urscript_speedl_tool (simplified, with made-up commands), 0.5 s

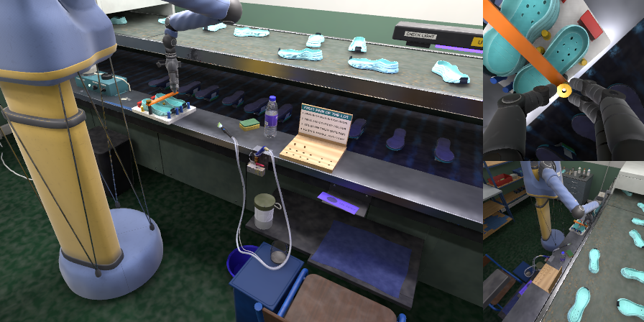R -391 698 1839, 0 100 0, -16 0 99, 21, tips 0 -23 176, 15 20 178, -15 20 178. Base. Camera 1562, 0 55 83, 100 -1 0

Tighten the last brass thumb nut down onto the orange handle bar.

speedl(in_tool([-0.004, 0.000, -0.003, -0.01, -0.02, -1.84]), a=5)
rq_move(213)
set_thumb([0.000, 0.000, 0.000])
set_index([0.000, 0.004, 0.000])
set_middle([0.000, 0.004, 0.000])
set_base([0.000, 0.000, 0.000])
